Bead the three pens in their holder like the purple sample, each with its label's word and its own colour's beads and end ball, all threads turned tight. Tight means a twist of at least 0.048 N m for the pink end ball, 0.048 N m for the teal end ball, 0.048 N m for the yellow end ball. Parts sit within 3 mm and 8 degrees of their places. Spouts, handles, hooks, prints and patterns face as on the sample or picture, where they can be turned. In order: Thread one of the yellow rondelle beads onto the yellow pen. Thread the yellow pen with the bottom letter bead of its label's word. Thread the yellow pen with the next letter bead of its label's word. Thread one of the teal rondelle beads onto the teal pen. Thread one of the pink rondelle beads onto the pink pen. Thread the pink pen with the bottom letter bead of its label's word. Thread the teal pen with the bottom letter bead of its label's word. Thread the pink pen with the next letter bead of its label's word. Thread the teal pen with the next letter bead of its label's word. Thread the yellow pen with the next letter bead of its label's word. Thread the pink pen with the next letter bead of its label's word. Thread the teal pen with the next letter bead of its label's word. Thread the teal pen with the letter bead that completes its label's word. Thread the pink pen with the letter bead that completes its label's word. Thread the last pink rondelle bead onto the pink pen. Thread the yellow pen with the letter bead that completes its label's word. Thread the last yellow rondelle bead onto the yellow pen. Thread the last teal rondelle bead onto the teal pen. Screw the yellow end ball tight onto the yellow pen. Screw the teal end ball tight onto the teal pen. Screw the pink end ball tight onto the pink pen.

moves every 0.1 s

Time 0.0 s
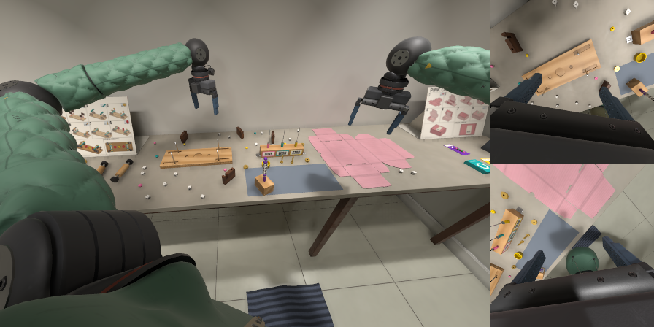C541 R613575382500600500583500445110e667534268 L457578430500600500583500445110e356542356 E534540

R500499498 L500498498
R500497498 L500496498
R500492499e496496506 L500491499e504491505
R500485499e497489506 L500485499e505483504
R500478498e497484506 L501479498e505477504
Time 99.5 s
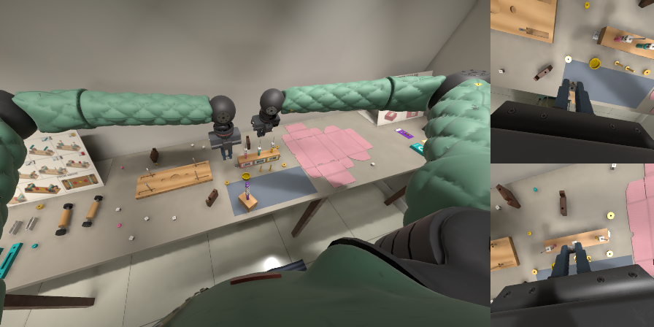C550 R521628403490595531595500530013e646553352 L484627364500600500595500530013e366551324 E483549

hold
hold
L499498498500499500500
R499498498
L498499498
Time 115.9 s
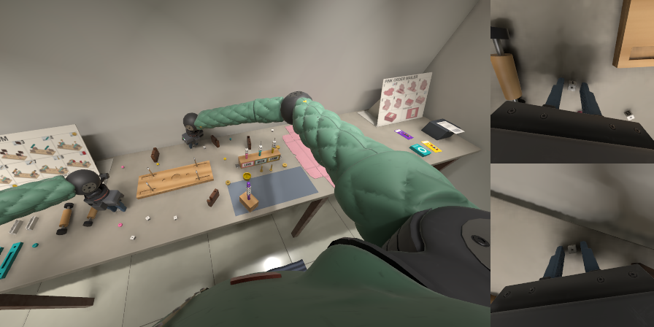C550 R424674433476595522568500574028e551580382 L363675329500600500600500503031e311564228 E483549

hold
hold
hold
R501499499500500500495
R501493499 L501493499500499500495
R501484499500499500500 L501484499500498500500
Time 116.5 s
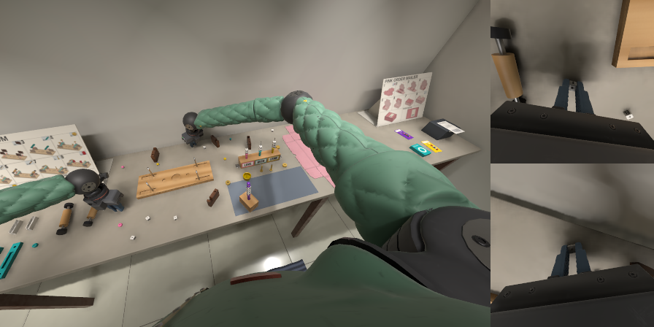C550 R424672433476595522568500574014e551580382 L363673329500600500600500504013e311564228 E483549

R501470500500500500500 L501472499500497500500
R501457499500501500500 L501459500500497500500e499488497
R505449497500503500500 L505452501500498500500
R513449493500505500500 L510449503500498500500
R526459489499506500500 L521457507500497500500
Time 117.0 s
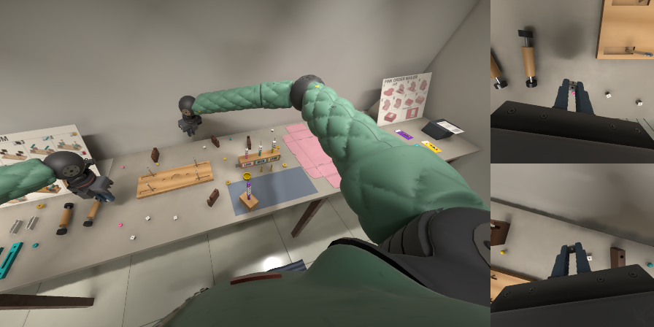C550 R428649432477594524572500570014e558568384 L366651330500600500600500509013e310558223 E483549

R538471485499507500500 L535469513500497500500e503494531
R546482482500507500500 L544479517500497500500e505496542
R550486479500507500500 L547484519499496500500e507497548
R549487478499507500500 L547486518500496500500e510498550
R550487477499508500500 L548486518500497500500
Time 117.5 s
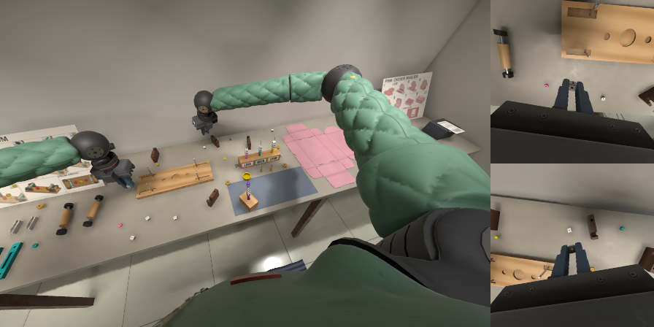C550 R452640421480594526580501559014e582559383 L389640340500600500599500515013e312554242 E483549

R549486478500508499500 L547486517500497500500
R550485478500508499500 L548485518500496499500
R550487478499508500500 L548486518500496499500e518497551
R550488478499509500500 L549486518500496500500e521496553
R550487478500509500500 L549486519501496500500e523498552
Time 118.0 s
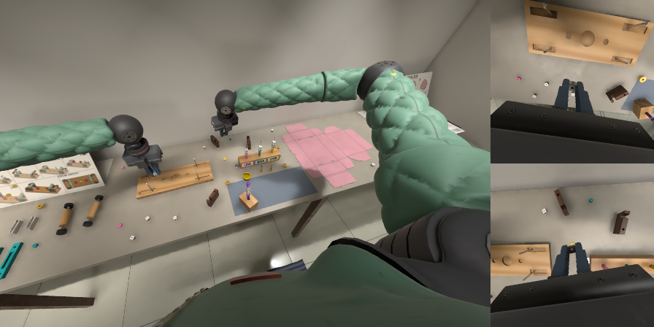C550 R478633409485595529589500546014e607555376 L415633350500600500597500523013e320552267 E483549

R550487478500509500500 L548486519501496500500e525498549
R548486478500509499500 L546486518500496500500e525498547
R546487479499509499500 L543487516500496500500
R537492483499507500500 L536489513500497500500
R525499489500505500500e512504493 L526492509500498499500e518499527
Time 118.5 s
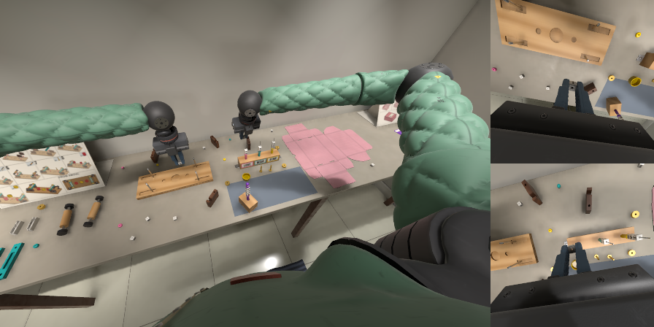C550 R501628399489595530595501532014e629553365 L437628359500600499596500529013e332552290 E483549

R512502494 L515495505
R504501497
R500499498
L499499498
hold
